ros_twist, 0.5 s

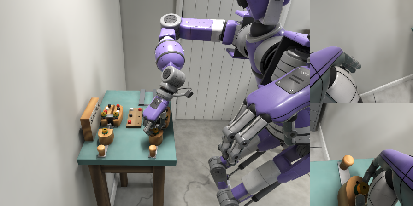R 442 64 46, 0 -1 -100, 72 70 -1, 13, tips 17 27 107, 17 67 108, 6 43 74, -10 40 65. L 269 441 332, 0 0 -100, -98 -18 0, 96, tips 15 12 123, 21 -106 124, 4 -106 125, -13 -107 122. Base. Camera 438 709 573, 1 -85 -52, -100 -1 0

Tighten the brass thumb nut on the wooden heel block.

right_twist: {linear: {x: 0.002, y: 0.004, z: 0.001}, angular: {x: -0.01, y: 0.00, z: 0.84}}
right_gripper: {position: 0.013}
right_thumb: {thumb_x: 0.000, thumb_y: 0.000, thumb_z: 0.000}
right_index: {index_x: 0.000, index_y: 0.000, index_z: 0.000}
right_middle: {middle_x: 0.000, middle_y: 0.000, middle_z: 0.000}
right_ring: {ring_x: 0.000, ring_y: 0.000, ring_z: 0.000}
left_twist: {linear: {x: 0.000, y: 0.000, z: 0.000}, angular: {x: 0.00, y: 0.00, z: 0.00}}
left_gripper: {position: 0.096}
left_thumb: {thumb_x: 0.000, thumb_y: 0.000, thumb_z: 0.000}
left_index: {index_x: 0.000, index_y: 0.000, index_z: 0.000}
left_middle: {middle_x: 0.000, middle_y: 0.000, middle_z: 0.000}
left_ring: {ring_x: 0.000, ring_y: 0.000, ring_z: 0.000}
cmd_vel: {linear: {x: 0.000, y: 0.000}, angular: {z: 0.000}}
